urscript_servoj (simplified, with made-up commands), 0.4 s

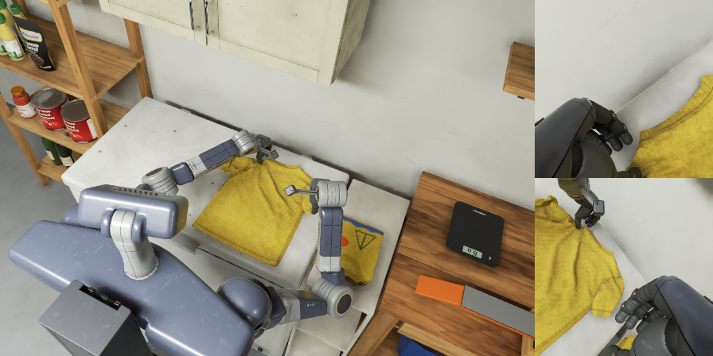R joints 37 65 -32 99 53 -109 6, 516 -227 183, -1 0 -100, 93 37 -1, 26, tips 15 26 124, 21 67 125, 4 68 125, -12 68 121, -28 70 109. L joints 1 72 -55 37 29 -58 35, 752 54 19, 10 0 -99, -99 1 -10, 27, tips 15 -26 125, 21 -67 125, 4 -68 125, -12 -68 122, -28 -70 109. Torso joints 509. Base. Camera -236 -373 1211, 59 24 -77, 44 -90 5
right: servoj([0.6496, 1.1377, -0.5552, 1.7285, 0.9204, -1.9071, 0.0978])
right: rq_move(185)
right: set_thumb([0.015, 0.026, 0.124])
right: set_index([0.021, 0.067, 0.125])
right: set_middle([0.004, 0.068, 0.125])
right: set_ring([-0.012, 0.068, 0.121])
right: set_little([-0.028, 0.070, 0.109])
left: servoj([0.0088, 1.2627, -0.9630, 0.6440, 0.5018, -1.0057, 0.6035])
left: rq_move(184)
left: set_thumb([0.015, -0.026, 0.125])
left: set_index([0.021, -0.067, 0.125])
left: set_middle([0.004, -0.068, 0.125])
left: set_ring([-0.012, -0.068, 0.122])
left: set_little([-0.028, -0.070, 0.109])
set_torso([0.509])
set_base([0.000, 0.000, 0.0000])

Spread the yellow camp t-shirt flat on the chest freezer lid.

right: set_index([0.021, 0.068, 0.125])
right: set_little([-0.028, 0.069, 0.109])
left: servoj([0.0062, 1.2808, -0.9539, 0.6422, 0.5081, -1.0220, 0.5936])
left: rq_move(183)
left: set_thumb([0.014, -0.026, 0.125])
left: set_index([0.021, -0.068, 0.125])
left: set_little([-0.027, -0.070, 0.109])
